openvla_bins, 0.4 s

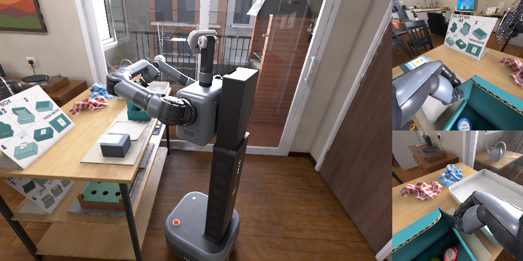R -407 -343 1487, -40 92 0, -57 -25 79, 0, tips 17 37 124, 24 53 125, 6 54 123, -13 49 122. L -417 -207 1273, -43 50 75, 58 -48 66, 0, tips 17 -37 123, 24 -52 125, 6 -53 124, -13 -48 121. Base. Camera 679, 4 -85 -52

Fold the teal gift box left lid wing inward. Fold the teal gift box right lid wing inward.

134 135 121 91 163 145 1 128 128 128 128 127 128 128 129 129 128 128 128 136 125 137 159 91 103 0 128 128 128 128 128 128 128 128 128 128 128 128 128 128 128
